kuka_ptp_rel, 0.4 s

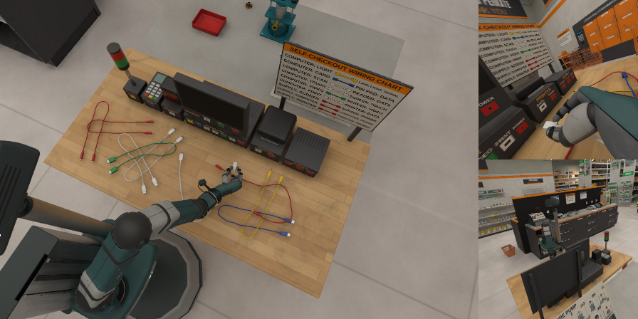R joints -68 39 118 -49 76, 263 608 912, -28 88 -38, 95 30 0, 3, tips 16 33 124, 16 58 125, 7 44 65. Torso joints 570. Base. Camera 447 261 2088, -15 31 -94, 91 42 0

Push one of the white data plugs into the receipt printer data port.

PTP_REL {A1 4.58, A2 3.38, A3 -7.74, A4 2.82, A5 1.65}
GRIP(0.0)
SET_middle({middle_x 0.1, middle_y 1.1, middle_z -0.8})
